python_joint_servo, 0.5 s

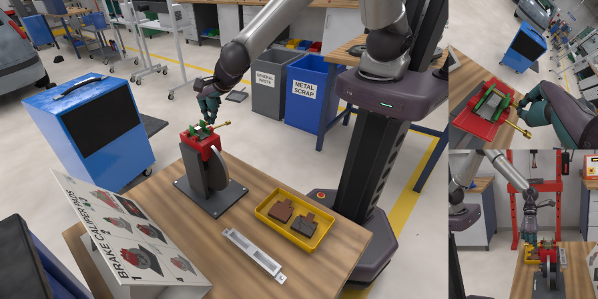R joints 4 41 -15 89 -37 42 94, 573 -238 1050, 0 0 -100, 14 -99 0, 0, tips 15 43 123, 23 50 126, 6 44 69, -10 40 61, -21 40 54. Torso joints 792. Base. Camera 905 360 1450, -42 -68 -61, -81 58 -10
arm.servo_j([0.073, 0.710, -0.266, 1.553, -0.647, 0.736, 1.636])
arm.gripper.move(0.000)
arm.move_thumb(0.015, 0.043, 0.123)
arm.move_index(0.023, 0.050, 0.126)
arm.move_middle(0.006, 0.044, 0.069)
arm.move_ring(-0.010, 0.040, 0.061)
arm.move_little(-0.021, 0.040, 0.054)
torso.move(0.792)
base.move(0.000, 0.000, 0.000)

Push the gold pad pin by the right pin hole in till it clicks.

arm.servo_j([0.071, 0.706, -0.265, 1.557, -0.649, 0.733, 1.632])
arm.move_thumb(0.015, 0.049, 0.121)
arm.move_index(0.018, 0.042, 0.122)
arm.move_middle(0.006, 0.044, 0.064)
arm.move_ring(-0.010, 0.041, 0.057)
arm.move_little(-0.021, 0.041, 0.051)
